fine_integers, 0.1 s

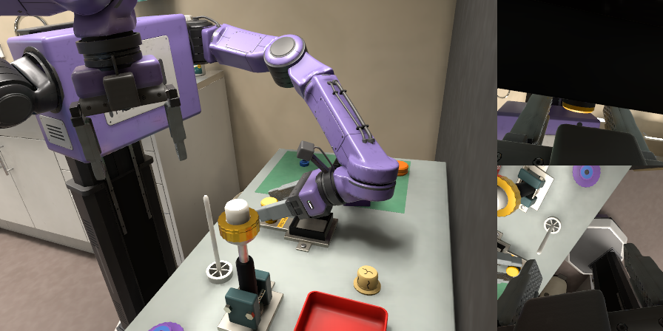R 411 -216 253, 0 0 -100, -54 -84 0, 94. L 429 26 47, -88 -20 -42, 23 -97 0, 58. Base. Camera 798 -452 436, -59 68 -44, 79 61 -11
41068,-21642,25298,-30134,8849,23,9400,42902,2598,4732,25361,2902,-16124,5809,0,0,0

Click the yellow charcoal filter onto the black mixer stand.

41044,-21642,25256,-30135,8847,24,9400,42867,2684,4755,25416,2918,-16085,6069,-11,0,-2
